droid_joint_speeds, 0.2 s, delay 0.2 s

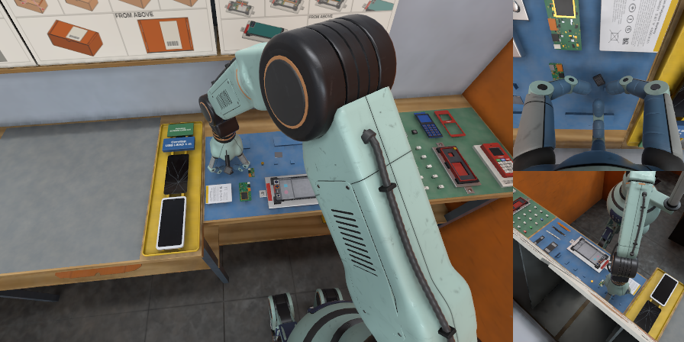R joints -26 38 92 -5 42 -32, 467 244 848, -1 0 -100, 47 88 0, 25, tips 0 -20 133, 18 10 132, -18 10 133. Torso joints 254. Base. Camera 43 203 1488, 53 -6 -85, -10 -99 0

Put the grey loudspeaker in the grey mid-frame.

[0.00, 0.04, 0.02, 0.00, -0.06, 0.07, 0.82, 0.000, 0.000, 0.000, 0.000, 0.000, 0.000, 0.000, 0.000, 0.000, 0.000, 0.000, 0.000, 0.00]
